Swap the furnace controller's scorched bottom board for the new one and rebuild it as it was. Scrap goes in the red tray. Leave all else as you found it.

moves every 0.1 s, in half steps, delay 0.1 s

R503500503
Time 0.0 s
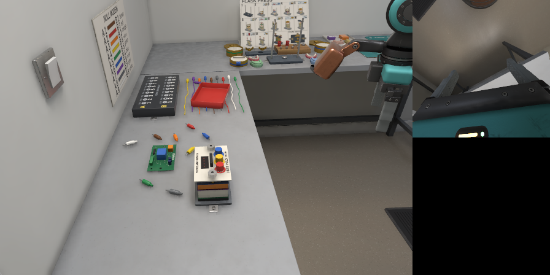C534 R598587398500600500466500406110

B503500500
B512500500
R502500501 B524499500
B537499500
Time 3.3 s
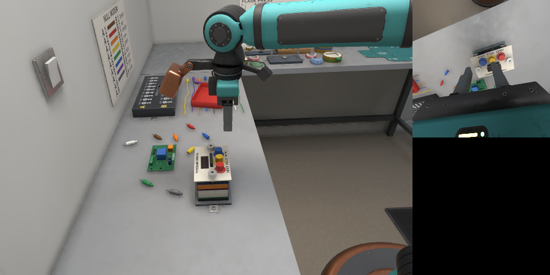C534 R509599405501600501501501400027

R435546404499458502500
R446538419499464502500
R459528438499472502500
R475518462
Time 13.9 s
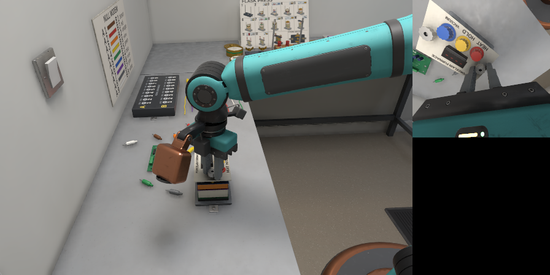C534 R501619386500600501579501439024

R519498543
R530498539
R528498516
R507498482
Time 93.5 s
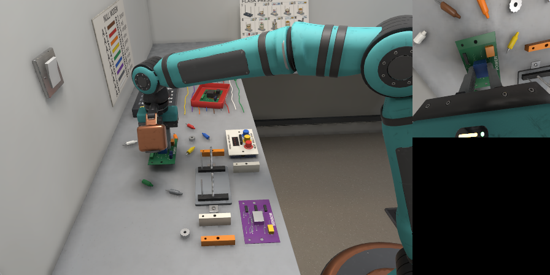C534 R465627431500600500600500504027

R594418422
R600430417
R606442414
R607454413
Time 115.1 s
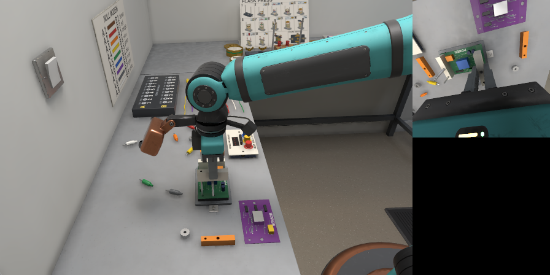C534 R502621387500600500504500400013

R503568500
R503542500
hold
hold
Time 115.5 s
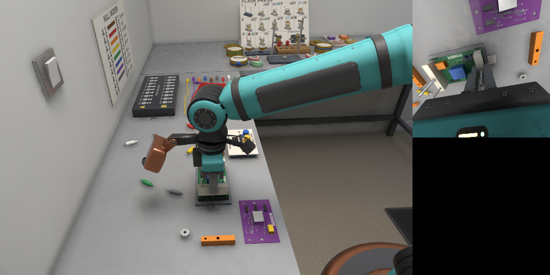C534 R502633387500600500504500400013

hold
hold
R503498500500500500512
hold
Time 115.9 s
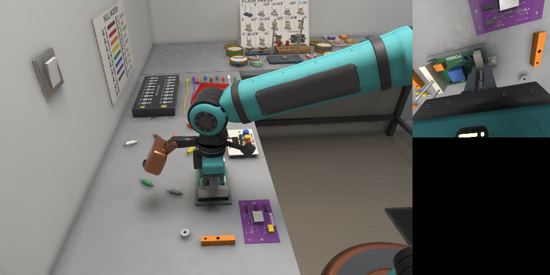C534 R502634387500600500504500400013

hold
hold
R500494500
R500476500
R500452500
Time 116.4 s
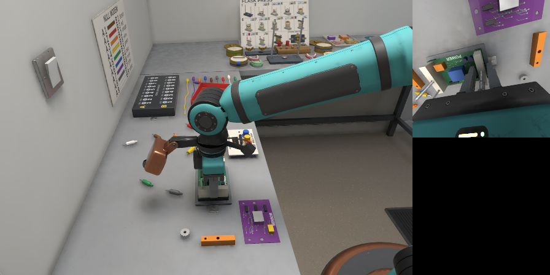C534 R502634387500600500504500400025

R503426500
R504412498499500502518
R516424490
R531444482
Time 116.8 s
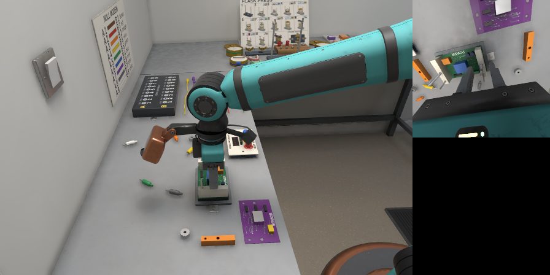C534 R502623387500600500504500400043

R560478464500500500500
R583502450
R600526439
R607542434
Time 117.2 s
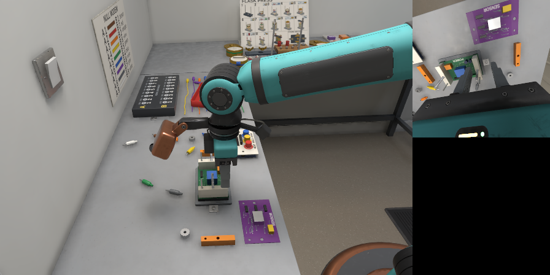C534 R510620382500600500504500400043

R602556440
R590564445500500500500
R564564463
R538556477
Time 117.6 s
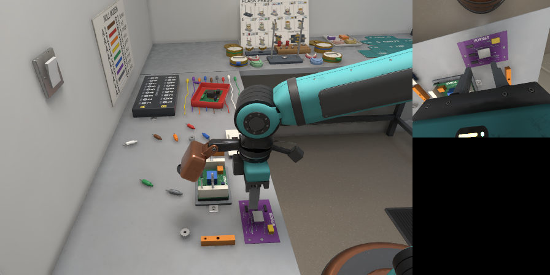C534 R525628373500600500504500400043

R516538490
R505520497
hold
hold
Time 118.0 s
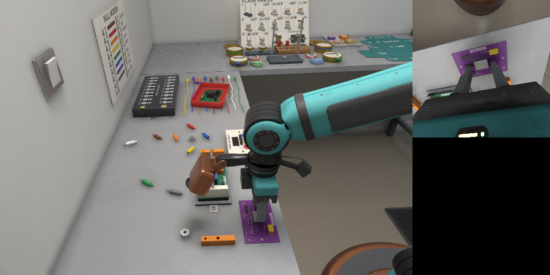C534 R528635371500600500504500400043

hold
R503510500
R503522500
R503530500
R503530500
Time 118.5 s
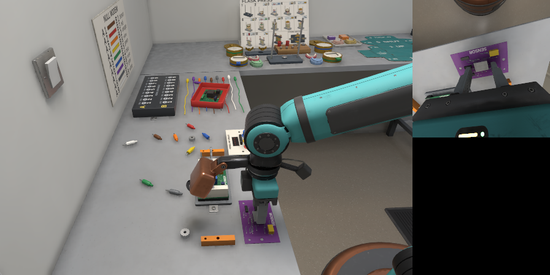C534 R529637371500600500504500400043

R503520500
hold
hold
hold
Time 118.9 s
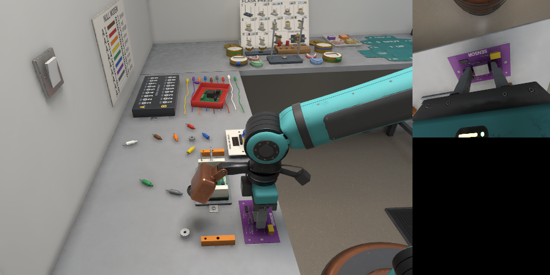C534 R529640371500600500504500400043

hold
R502498501500500500481
hold
hold
hold
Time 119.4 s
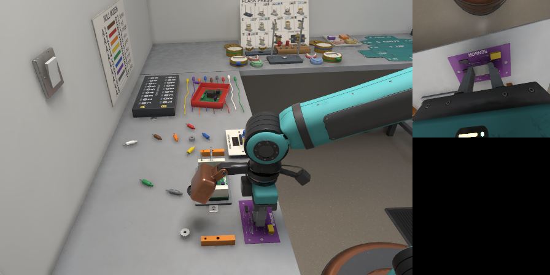C534 R529640371500600500504500400031

R500488500
R499468502500500500490
R493440508
R483414520
R470400535
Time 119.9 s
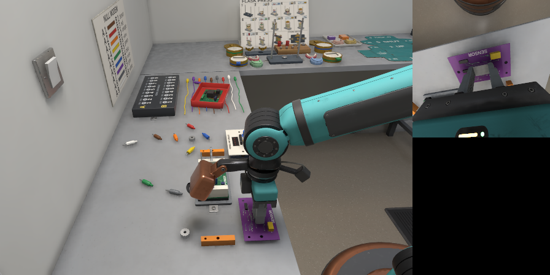C534 R528637371500600500504500400031

R456396551
R444402562
R434412573
R428424580
